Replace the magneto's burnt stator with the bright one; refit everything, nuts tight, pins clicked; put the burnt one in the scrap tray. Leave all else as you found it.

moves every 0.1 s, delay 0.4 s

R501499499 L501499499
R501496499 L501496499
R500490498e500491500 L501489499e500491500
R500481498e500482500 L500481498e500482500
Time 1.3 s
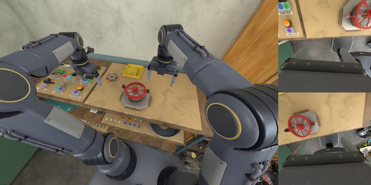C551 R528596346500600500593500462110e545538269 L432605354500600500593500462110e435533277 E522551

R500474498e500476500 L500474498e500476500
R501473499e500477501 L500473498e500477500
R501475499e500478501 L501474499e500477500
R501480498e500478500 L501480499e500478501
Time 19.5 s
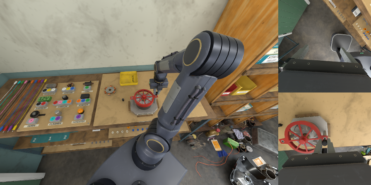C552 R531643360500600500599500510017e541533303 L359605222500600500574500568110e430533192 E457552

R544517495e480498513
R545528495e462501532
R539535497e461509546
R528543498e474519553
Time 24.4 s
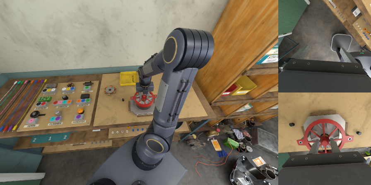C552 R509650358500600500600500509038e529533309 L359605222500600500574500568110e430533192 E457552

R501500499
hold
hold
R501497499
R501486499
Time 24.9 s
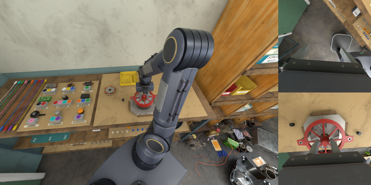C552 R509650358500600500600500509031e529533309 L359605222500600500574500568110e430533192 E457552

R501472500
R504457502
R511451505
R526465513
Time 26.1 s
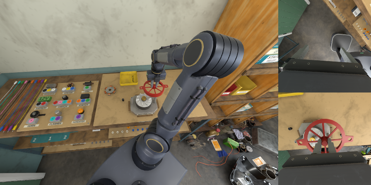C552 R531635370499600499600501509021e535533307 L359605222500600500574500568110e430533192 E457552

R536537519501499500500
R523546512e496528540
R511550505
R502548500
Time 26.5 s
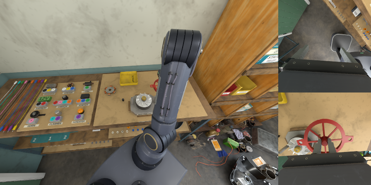C552 R548642380500600499600501509021e528538320 L359605222500600500574500568110e430533192 E457552

R499539499
R499529498
R500519499
R500508499
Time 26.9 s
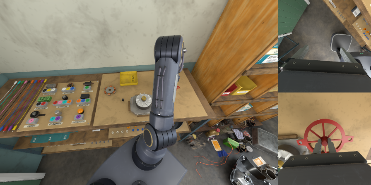C552 R559662386500600500599500510021e527551340 L359605222500600500574500568110e430533192 E457552

hold
R500501499
hold
R500501499500500500517
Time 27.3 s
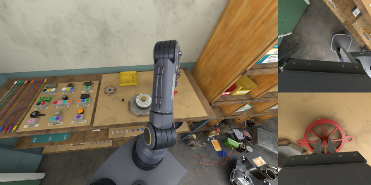C552 R559673386500600500599500510021e528556344 L359605222500600500574500568110e430533192 E457552

hold
hold
hold
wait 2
R501498499
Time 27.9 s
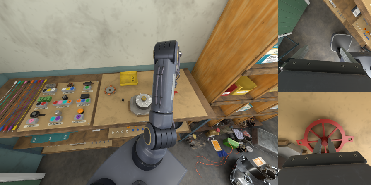C552 R559674386500600500599500510025e528556345 L359605222500600500574500568110e430533192 E457552

R500486499
R498471498
R489459493500502500500
R478456486500505500500
R465464479500508500500
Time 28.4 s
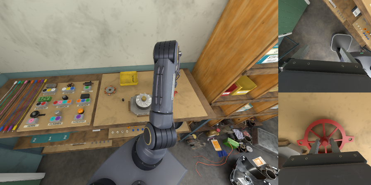C552 R558672386500600500599500510038e528555343 L359605222500600500574500568110e430533192 E457552

R456474474500510500500
R452483472499510500500e487478465
R449485471500511500500e488480464
R449486470500511500500
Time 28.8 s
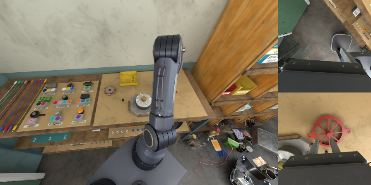C552 R550656381500600500600500504038e524543330 L359605222500600500574500568110e430533192 E457552

R450486471499511500500
R452487472499510500500
R456490475500510500500
R465497479500509501500
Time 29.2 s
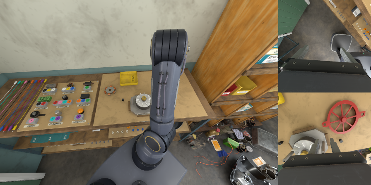C552 R530650370500600501599500489038e521535315 L359605222500600500574500568110e430533192 E457552

R477504486500507501500
R488505493
hold
R500500499
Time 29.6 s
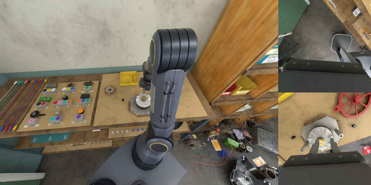C552 R512646360500600500597500475038e519531305 L359605222500600500574500568110e430533192 E457552

hold
R501502499
R502510499500501500500
R503518499
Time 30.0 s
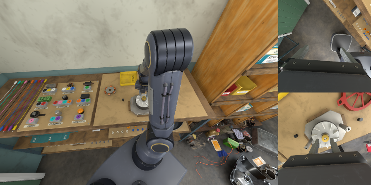C552 R509647358500600500596500472038e517531305 L359605222500600500574500568110e430533192 E457552

R502520500
R501516500
R501509500
hold
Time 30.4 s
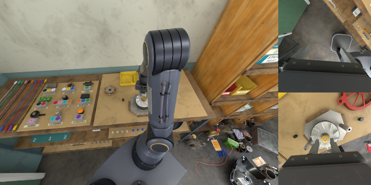C552 R509650358500600500596500471038e516532306 L359605222500600500574500568110e430533192 E457552

hold
R501499499500500500462
hold
hold
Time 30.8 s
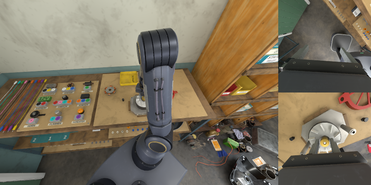C552 R509656358500600500596500471038e512534311 L359605222500600500574500568110e430533192 E457552

hold
hold
hold
hold
hold
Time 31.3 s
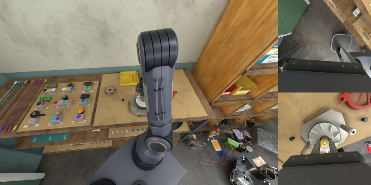C552 R509656358500600500596500471027e512534311 L359605222500600500574500568110e430533192 E457552

R500499500500480500500
R500499500500459500500
R500499500500448500500
R501499500500447500500
R501499500500447501500
R501499500500452500500e512500502
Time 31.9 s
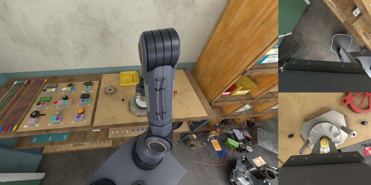C552 R509656358500600500599500487027e513534312 L359605222500600500574500568110e430533192 E457552

R501499500500469500500
R501499500500487500500
hold
hold
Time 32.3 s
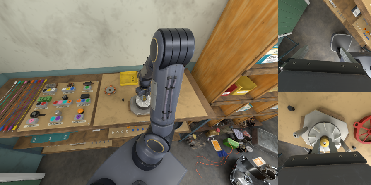C552 R509656358500600500581500558027e521534313 L359605222500600500574500568110e430533192 E457552

R501499500500501500511
hold
hold
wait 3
R501498499
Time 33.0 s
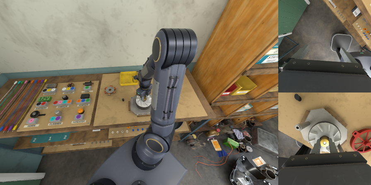C552 R509656358500600500569500573027e522534313 L359605222500600500574500568110e430533192 E457552

R501492499
R501486499500503500500
R501488499500519500500
R501495499500537500462
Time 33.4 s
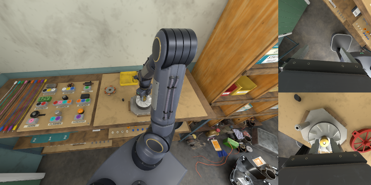C552 R509656358500600500569500573038e522534313 L359605222500600500574500568110e430533192 E457552

R501499500500549500500
R500500500500548500500e485499497
R500500499500532500500
R501499499500513500500
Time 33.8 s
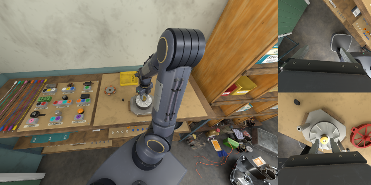C552 R509652358500600500585500553038e524533310 L359605222500600500574500568110e430533192 E457552

hold
R501500500
R500506499
R500510499
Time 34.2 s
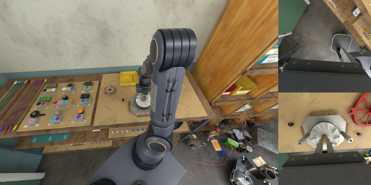C552 R509652358500600500600500510005e520533309 L359605222500600500574500568110e430533192 E457552

R501508499
hold
hold
hold
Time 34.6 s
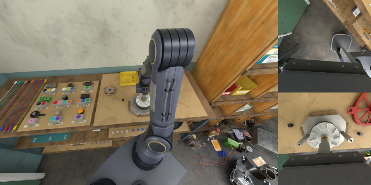C552 R509653358500600500600500509000e520533310 L359605222500600500574500568110e430533192 E457552

R493507498496500493500
R487506496495500487500
R490506491502499490500
R498507487512498498500
R508507487514498509500
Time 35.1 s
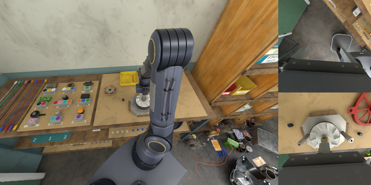C552 R509653359501600500600499509000e517533311 L359605222500600500574500568110e430533193 E457552

R516507492509499515500
R519507500500500517500e545501508
R518506510492500515500e521506519
R508506516486499509500e489510529
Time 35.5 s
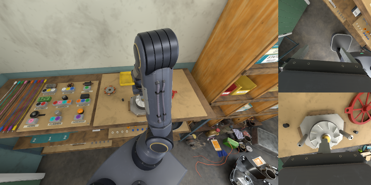C552 R507652357512599505599487509000e511533307 L359605222500600500574500568110e430533192 E457552

R496506517483499502500
R485506512484499494500
R479505503489499487500
R479505491498499484500
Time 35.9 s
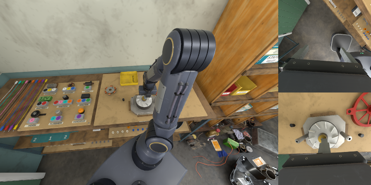C552 R512653358491599509599508510000e528532308 L359605222500600500574500568110e430533193 E457552

R486505483506499484500
R497505479514499489500
R508505479517499497500
R517505485515499507500
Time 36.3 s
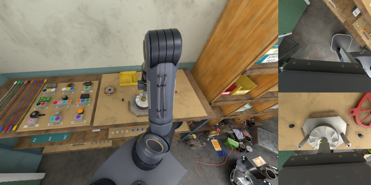C552 R508652362500599487600501510000e509536316 L359605222500600500574500568110e430533192 E457552

R523506494510500514500
R522506506502500516500e550500509
R518506515494500515500e528506520
R509505521488500510500e495510530
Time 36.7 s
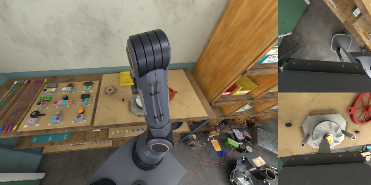C552 R507652356511599507599488510000e512532304 L359605222500600500574500568110e431533192 E457552

R496505519483499504500
R486506512484499494500
R480505504488499487500
R480506493497499483500
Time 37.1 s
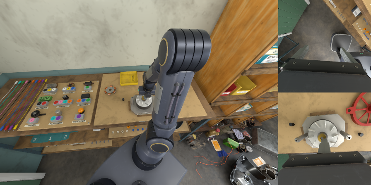C552 R512652358492599509599508510000e526532307 L359605222500600500574500568110e430533193 E457552

R485506483505499483500
R495505477512499490500
R506505477517499497500
R515505484516500506500
